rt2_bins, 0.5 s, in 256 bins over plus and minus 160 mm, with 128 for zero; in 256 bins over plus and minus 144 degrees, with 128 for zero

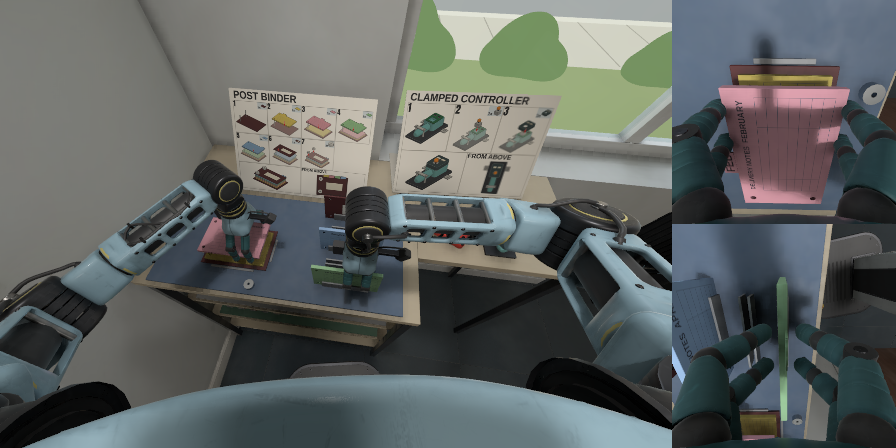R 339 -60 116, -1 0 -100, -98 19 1, 20, tips 19 -18 131, 19 18 131, -19 18 131, -19 -18 131. L 465 209 69, 1 1 -100, -98 19 -1, 99, tips 19 57 131, 19 -58 132, -19 -58 131, -19 58 132. Base. Camera 124 -3 650, 54 -2 -84, -5 -100 0

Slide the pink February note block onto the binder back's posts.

0 128 128 124 128 128 128 209 128 128 128 128 128 128 128 128 128 128 128 128 128 128 103 128 128 128 63 128 128 128 128 128 128 128 128 128 128 128 128 128 128 128
